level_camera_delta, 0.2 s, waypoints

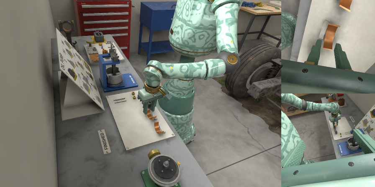R -5 161 1114, 25 40 -88, -95 -6 -30, 110. L 84 580 599, 0 100 -1, -86 -1 -52, 31. Base. Camera 612, 5 63 78, 100 -8 0

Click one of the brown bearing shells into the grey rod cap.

R500500500 L500506500500500500500 B500500500
